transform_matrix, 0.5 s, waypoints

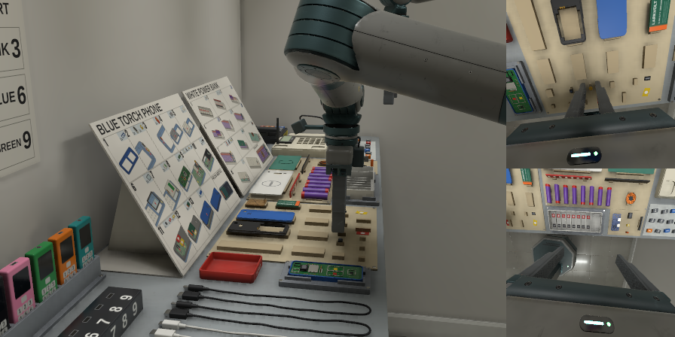R 451 -435 233, 0 0 -100, 0 -100 0, 128. L 513 -21 26, 0 0 -100, 10 -99 0, 24. Base. Camera 358 997 412, 30 -92 -26, -95 -31 -1
right matrix: 1.000 0.000 -0.002 0.451 0.000 -1.000 0.002 -0.435 -0.002 -0.002 -1.000 0.233; gripper: 0.128
left matrix: 0.995 0.103 -0.001 0.513 0.103 -0.995 0.003 -0.021 0.000 -0.003 -1.000 0.026; gripper: 0.024
base: 0.000 0.000 0.000

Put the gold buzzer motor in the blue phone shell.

left matrix: 0.995 0.104 0.000 0.513 0.104 -0.995 0.002 -0.021 0.000 -0.003 -1.000 0.021; gripper: 0.016
